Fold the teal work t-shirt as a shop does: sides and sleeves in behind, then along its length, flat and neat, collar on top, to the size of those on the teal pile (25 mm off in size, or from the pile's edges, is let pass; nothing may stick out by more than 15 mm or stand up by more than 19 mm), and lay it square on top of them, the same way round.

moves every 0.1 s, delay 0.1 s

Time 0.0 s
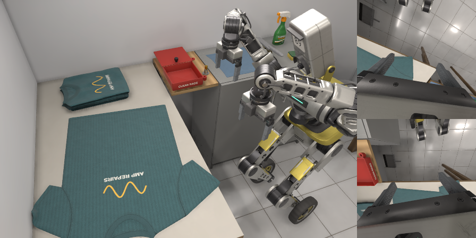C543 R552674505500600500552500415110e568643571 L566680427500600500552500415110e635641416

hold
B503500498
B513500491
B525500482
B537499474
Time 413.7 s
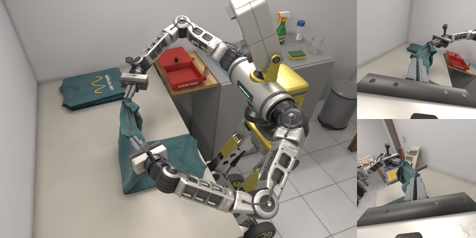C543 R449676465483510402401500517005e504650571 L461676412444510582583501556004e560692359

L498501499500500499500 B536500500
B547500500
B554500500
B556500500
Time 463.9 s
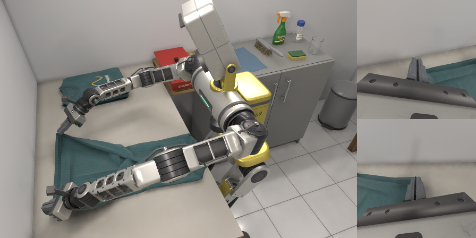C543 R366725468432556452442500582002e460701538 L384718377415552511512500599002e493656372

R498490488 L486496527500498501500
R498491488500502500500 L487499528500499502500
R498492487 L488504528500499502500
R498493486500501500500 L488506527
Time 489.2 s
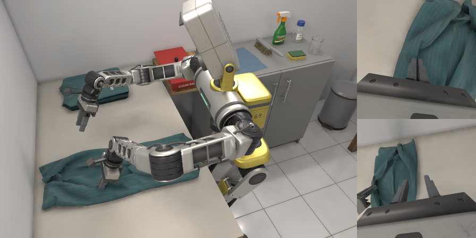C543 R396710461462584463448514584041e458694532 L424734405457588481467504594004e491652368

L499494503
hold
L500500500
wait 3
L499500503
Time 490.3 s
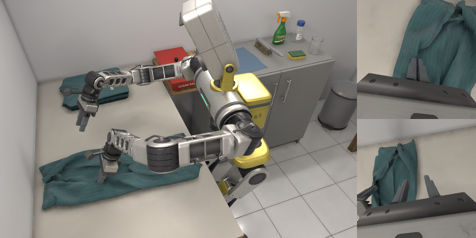C543 R396710461462584463448514584041e458694532 L422732411458588477467509594004e488651375

L496507515495500498500
L496509513496500499500
L497511511497500499500
L498510507498500499500
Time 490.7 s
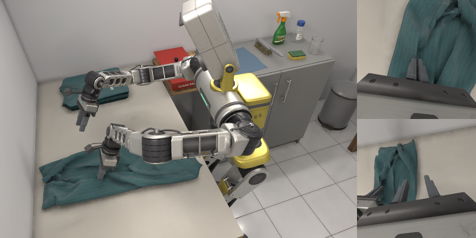C543 R396710461462584463448514584041e458694532 L421736416461587471467516593004e484654384

L499507503498500500500
L500504501
hold
hold
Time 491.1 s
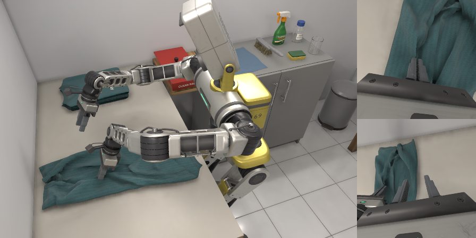C543 R396710461462584463448514584041e458694532 L421738417461587470467518593004e483656386

hold
L499500502507500502500
L499501503513500504500
L500503500515500505500
L500505499515500506500
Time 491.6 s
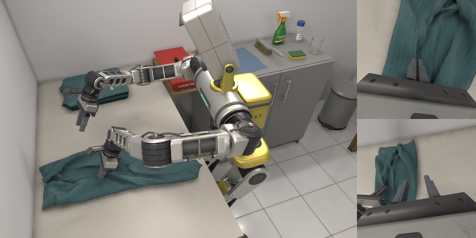C543 R396710461462584462448514584041e458694532 L420739418456588483467502594004e486657378

L501505498513500505500
L501505497509500503510
L500503500505500502500
L499501503502500501511
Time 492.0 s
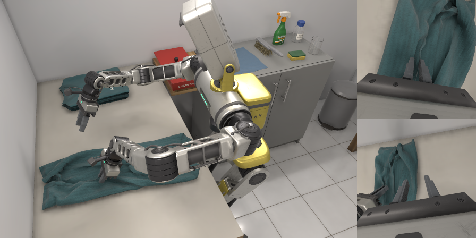C543 R396710461462584463448514584041e458694532 L421741417451587496467486593014e489659371

L498499505
L498497504
L500494502
L500489499499500500504
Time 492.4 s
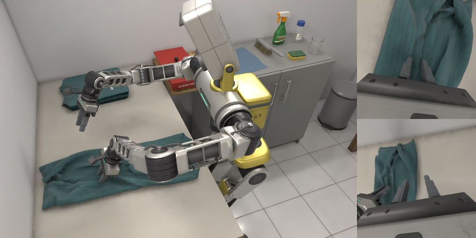C543 R396710461462584463448514584041e458694532 L420739419451587496467486593025e488659372

L500480496499501501500e505485496
L500472492499502502505e509480491
L498466484499503504500e514480485
L495464477498504506505e518481481
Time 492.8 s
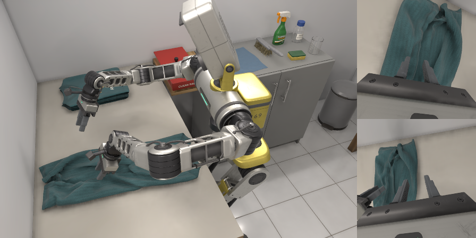C543 R396710461462584462448514584041e458694532 L420728415448585496470486594034e492651368

L492466471498505508500
L489469468497506509504
L485475465497506510500
L482480464498506510503
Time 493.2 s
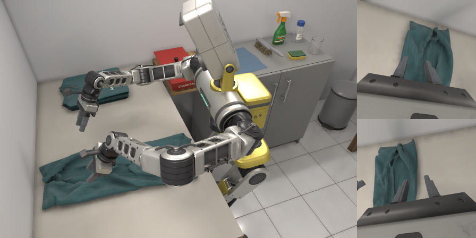C543 R396710461462584462448514584041e458694532 L415714401437577498481486597043e501647358

L481485467498506509500
L483490473499506508500e510501490
L487495482499504505500e505503494
L492497489499502503500e502503497
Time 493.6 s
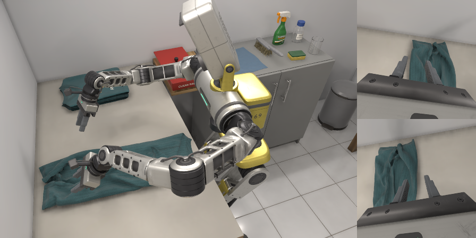C543 R396710461462584462448514584041e458694532 L408709389428570502490487599046e506648353

L496500495
L499499498
hold
hold
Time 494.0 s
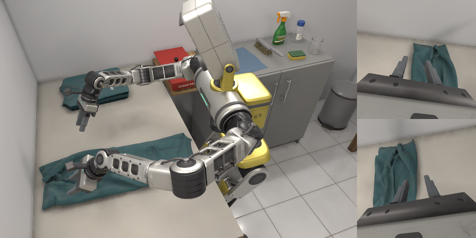C543 R396710461462584463448514584041e458694532 L407709388428569503491487599046e506648352

R500501493500501501500
R500504485501503502500
R501508474502505503500
R501512464502507503497
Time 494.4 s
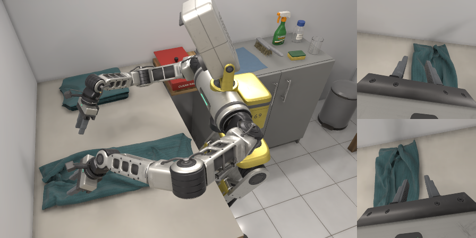C543 R396712454458584465452511587041e457695527 L407709388428569503491487599046e506648352

R501517460503508504500
R501521460504509505500
R500526465504508505500
R500529472503507504500
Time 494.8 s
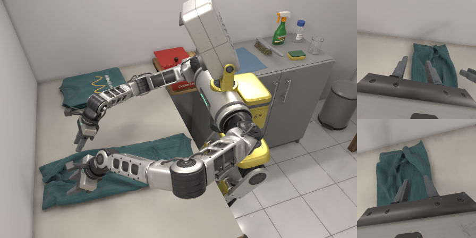C543 R396721437449583476462504593038e457697511 L407709388428569503491487599046e506648352

R500525483503505502500
R500517492502502501500
R500508498
R500503500
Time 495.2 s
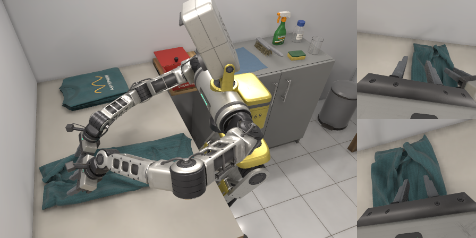C543 R396729432446582481467500594038e458699506 L407709388428569503491487599046e506648352

hold
hold
R505510500500501500497
R510521500500501500496
R508527500
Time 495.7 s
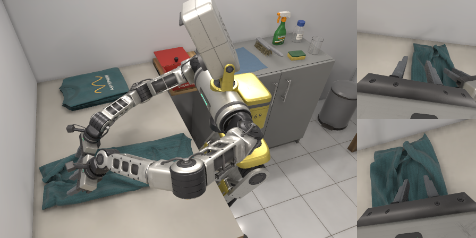C543 R397733432446582481467500595034e459701506 L407709388428569503491487599046e506648352

R504525500500500500493
R501516501
R500505501500499500494
R499501503
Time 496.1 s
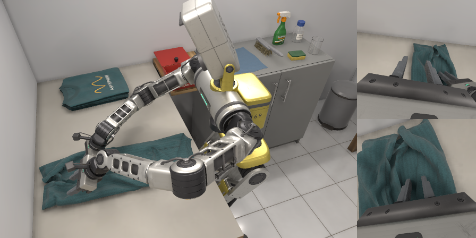C543 R399741432446582481467500594021e460704507 L407709388428569503491487599046e506648352

R499500504500500500490
R498499504500500500490
R498500504500500500497
R499500504
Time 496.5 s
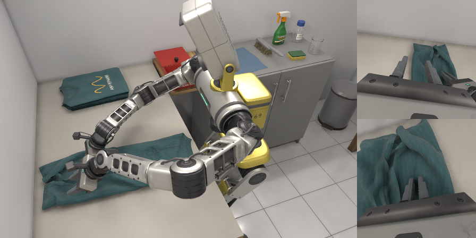C543 R398741434446582481467500594006e460704509 L407709388428569503491487599046e506648352

R499500503500500500495
R499500503
R499500503
R499500502
